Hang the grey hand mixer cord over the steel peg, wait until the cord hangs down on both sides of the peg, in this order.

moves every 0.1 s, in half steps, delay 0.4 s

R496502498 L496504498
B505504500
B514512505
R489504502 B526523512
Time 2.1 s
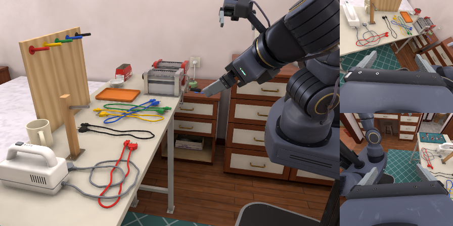C525 R566536519490553416401492507110e639488544 L529546393460559570569468565110e600486402

B536531517
B543538522
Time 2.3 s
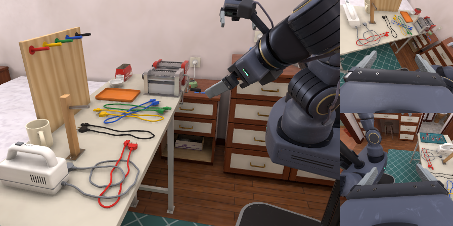C525 R567536518490553416401492507110e639488543 L531546393460558570569468565110e601486402

B543542527
L512498500 B541541528
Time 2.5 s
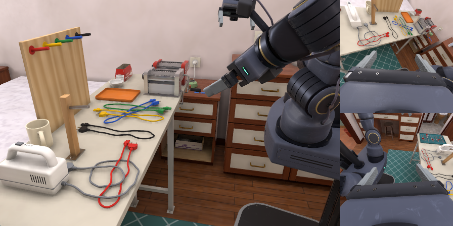C525 R563536517490552415401492506110e636488543 L528545391459559570568469567110e599486401

B536536525
B525526517
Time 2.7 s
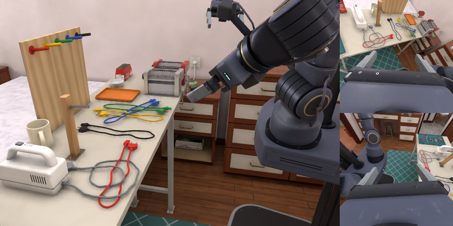C525 R549536512493553415400492504110e625488540 L517547386458559569566468568110e589486397

B512514509
hold
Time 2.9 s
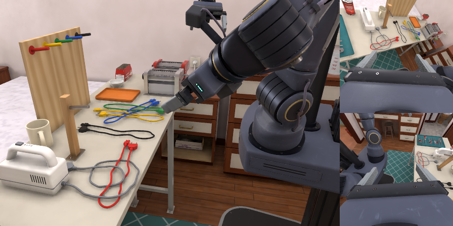C525 R532536504497553416400493500110e613488537 L505548376456559568563467570110e581486393

hold
hold
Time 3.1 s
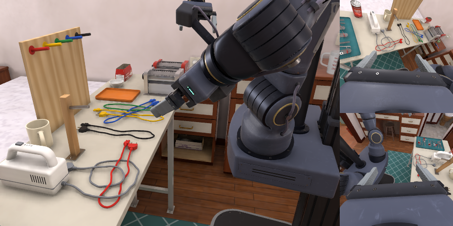C525 R524536500499553415400492497110e602488533 L501546371453559566561468572110e577486390

hold
hold
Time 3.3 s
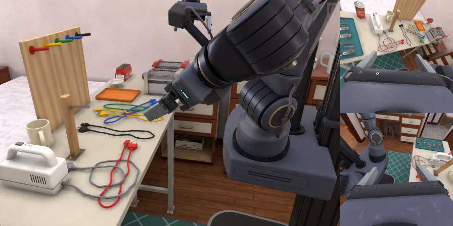C525 R521536497500553415400492496110e596488531 L499547368452559565561468573110e574486388

hold
hold
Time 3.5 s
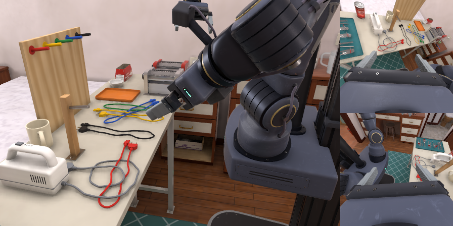C525 R522536498499553415400492496110e596488530 L501546369452558565561468573110e574486388

R492516495502500499460 L496514509497502499460
R478534488504500500460 L488530522494502499460
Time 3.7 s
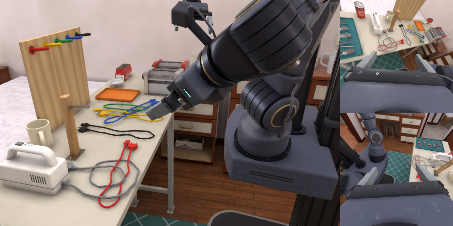C525 R522536498500553415400492496110e596488530 L500546369452559565561468573110e574486388

R458558479506502499460 L476550536490504499460
R445574473506504499500 L470562547487506499500
R438586468509504499500 L466572555485506498460
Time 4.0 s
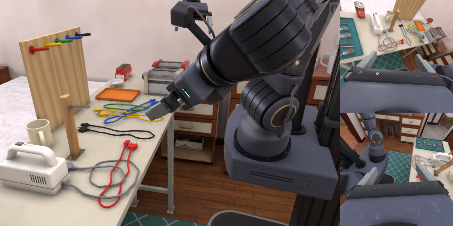C525 R522536497500553415400492496110e596488530 L500546369452559565561468573110e574486387

R435588468511502498460 L465576557485506498460
R434590466511504498460 L464580560485506498460
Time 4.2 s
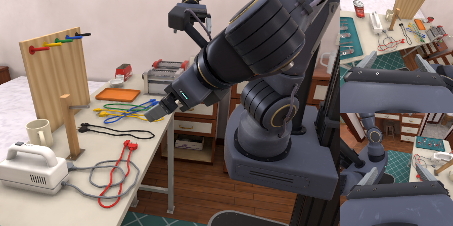C525 R520539496500554416400493495110e594488531 L499549371453560565561469573110e574486387

R433590469511504498460 L463580558483508499464
R435590468510504501465 L463580558482508497500
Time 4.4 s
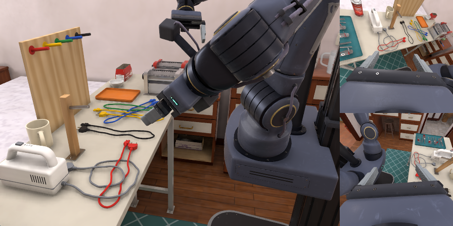C525 R514546494499556417400494496100e587489531 L496555375455563563563472573091e574486387

R434592466510504501500 L462580559482508497500
R434590466511504498500 L462580559485506498500
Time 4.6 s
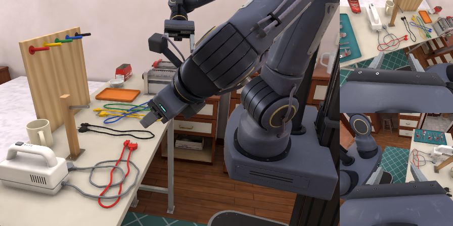C525 R507555490500559419400495497072e579490531 L492563381457567561564475573062e572486386

R434588466511504498500 L463578558485506498500
R434588466512504500500 L463578558483506499500
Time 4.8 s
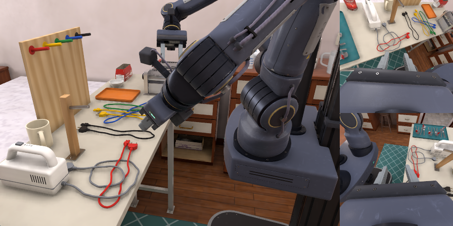C525 R500564487499562421400496498043e570493530 L488571387459570558566479572033e569486384

R433590469510504501500 L462578559483506499500
R434588470509504499500 L463578558485506498500
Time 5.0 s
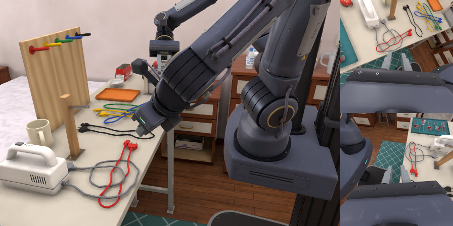C525 R493573484499564423400496498022e561496529 L484579394461574555568483571026e563487382

R435590468511504498500 L463578558485506498500
R437590467511504498500 L464578556483508499500
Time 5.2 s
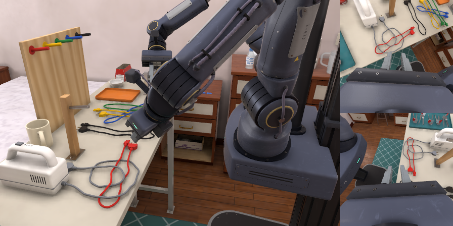C525 R486582480499567426400497499022e552501527 L480587400463578551569486571026e556488380

R437590464512504500500 L465580553485508498500
R446588463509504499500 L469578548487506499500
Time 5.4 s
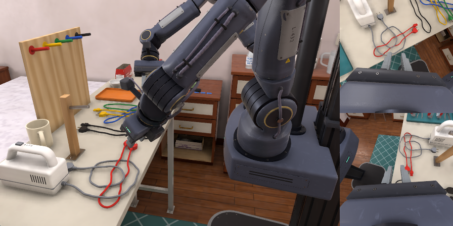C525 R479591477498570428400498500022e544506524 L476595406465581547571490570026e547489380

R458582460507504500500 L472572541490504499500
R472574459 L477566535491502501500
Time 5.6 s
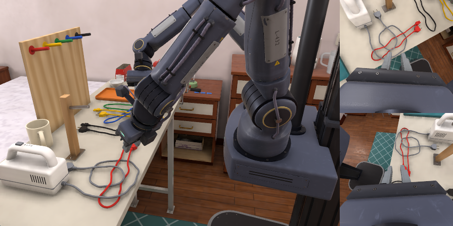C525 R473600473498572431400499501022e536512521 L472603412467584544572493569026e537492380

R482564460503502501500 L480560529
R491554463 L484554524498500501500
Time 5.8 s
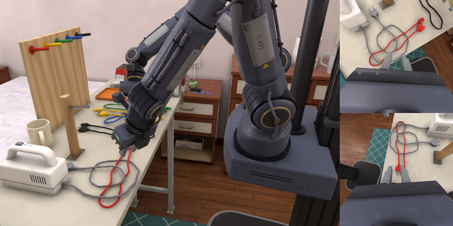C525 R466610470498575434400500502022e529520516 L468611417469586540575496566026e526496382

R496538472 L489540516
R501522483501500502500 L496524509498502501500
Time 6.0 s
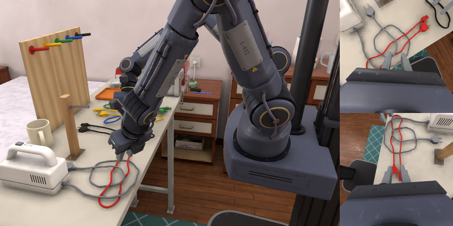C525 R461619465498577436400500503022e524527512 L465618422470588537576498565026e517500384

hold
hold
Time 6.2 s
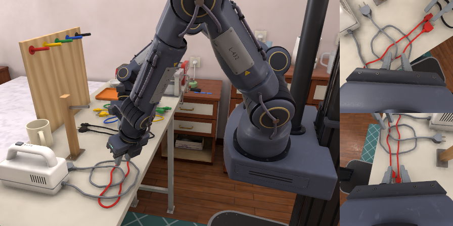C525 R459625461498577436400500503022e521532509 L462624425470589535576499565026e511505385

L503502501
hold
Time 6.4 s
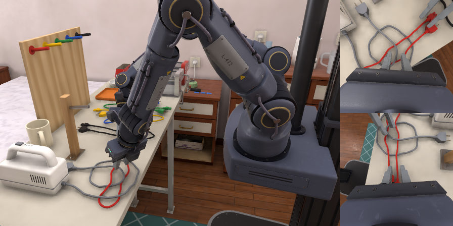C525 R458630458498577437400500504022e519536507 L461629427471589535576500565026e507509384

hold
hold
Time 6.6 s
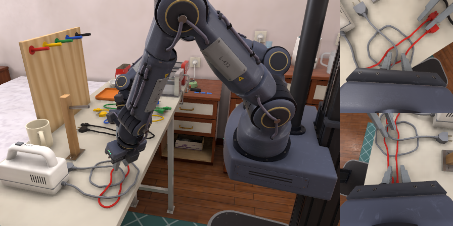C525 R458631457498578437400500504022e519536506 L460630427471589535576500565026e506509384

R504502502 L506504501
hold
hold
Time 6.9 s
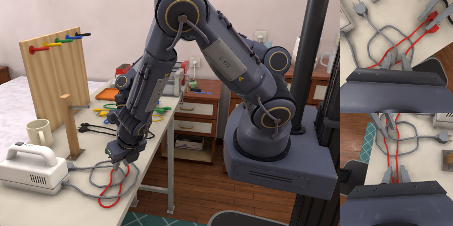C525 R458631457498578437400500504022e519536506 L460630427471589535576500565026e506509384

R503500501
hold
R503502501 L503504501
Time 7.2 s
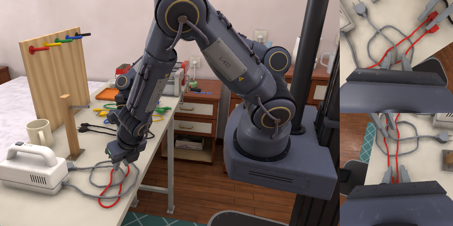C525 R458631457498578437400500504022e519536506 L461630427471589535576500565026e506509384

R502508499 L501508502
R502512499 L502512503
R500514500 L502514503
R500512500500500500500 L502512503500498500500
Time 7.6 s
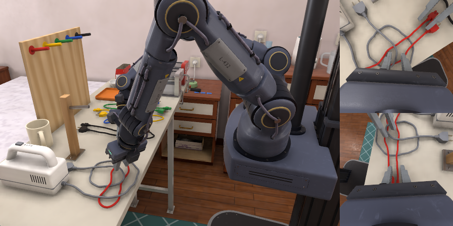C525 R458631457498578437400500504022e519536506 L461630427471589535576500565026e506510384

R500514500 L502512503
R502514499 L502512503
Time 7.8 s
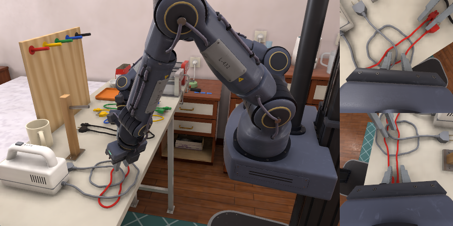C525 R458631457498578437400500504022e519536506 L460631427471589535576500565026e505510384

R503514501 L503514501
R503512501 L503514501
